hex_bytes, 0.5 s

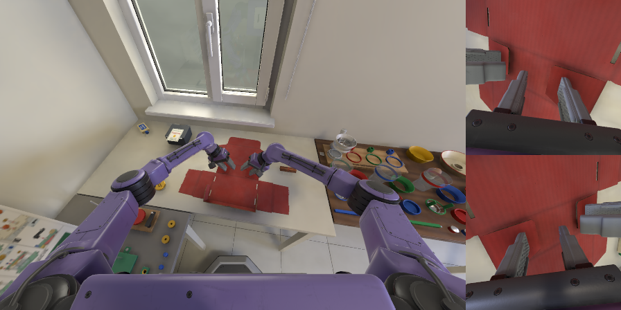R 74 688 444, -52 85 11, -83 -53 17, 46. L -20 688 463, 51 85 -11, -83 52 18, 46. Base. Head 0 52. Camera 725, 0 78 62, 100 0 0

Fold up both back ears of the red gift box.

7FD78C5FDBF68017FD83499C7A370256579F817620800800800800800
